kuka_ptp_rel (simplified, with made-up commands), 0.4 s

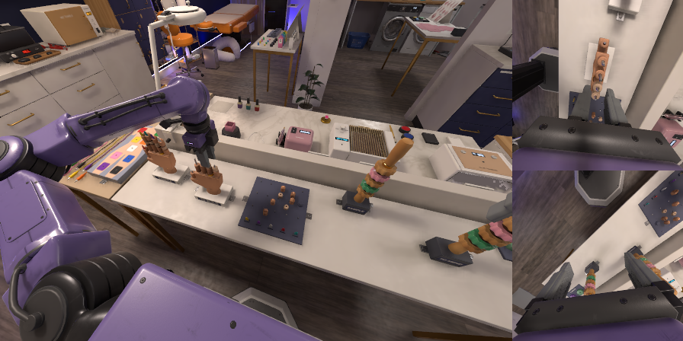R joints 168 69 57 117 66 155 -166, 320 -299 395, 0 0 -100, 50 87 0, 94. L joints 119 71 74 115 -36 -119 -3, 440 304 210, 0 0 -100, 100 5 0, 27. Torso joints 687. Base. Camera 123 27 619, 61 22 -76, 34 -94 0

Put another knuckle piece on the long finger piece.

R: PTP_REL {A1 -0.10, A2 -0.16, A3 0.15, A4 -0.05, A5 0.14, A6 -0.05, A7 0.14}
L: PTP_REL {A1 -3.37, A2 -12.09, A3 0.66, A4 -0.37, A5 -3.47, A6 8.67, A7 13.58}
